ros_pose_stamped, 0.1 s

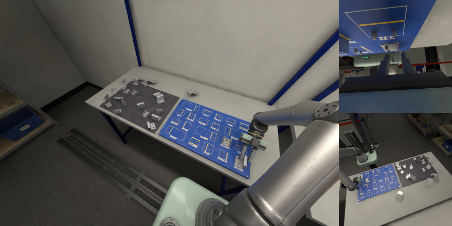R 364 -72 49, -80 0 -60, 0 -100 0, 27. Base. Camera 0 186 660, 56 30 -77, 47 -88 0
pose: {position: {x: 0.3638, y: -0.0719, z: 0.0487}, orientation: {x: 0.895, y: -0.001, z: -0.446, w: 0.001}}
gripper: {position: 0.0271}
base: {forward: 0.0000, left: 0.0000, turn_left: 0.000}

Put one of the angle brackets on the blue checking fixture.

pose: {position: {x: 0.3838, y: -0.0690, z: 0.0708}, orientation: {x: 0.897, y: 0.000, z: -0.443, w: -0.001}}
